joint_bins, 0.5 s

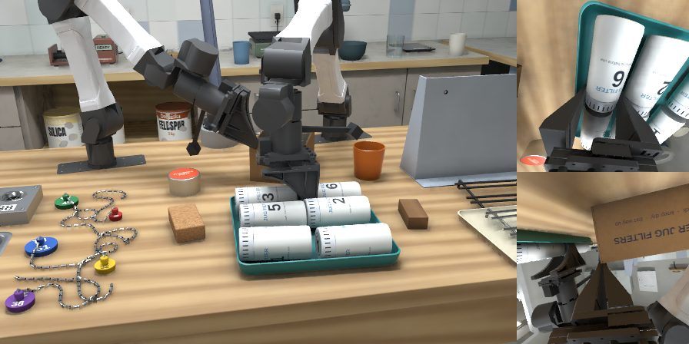R joints 53 -13 148 -18 85 -3, 275 8 84, 47 76 -45, -86 52 -1, 2. L joints 37 43 65 67 93 -64, 451 64 34, 10 -1 -99, 98 -19 10, 53. Camera 1230 -277 426, -89 27 -38, 30 95 -1

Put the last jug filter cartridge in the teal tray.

128 125 128 133 129 128 58 128 128 126 132 128 128 212
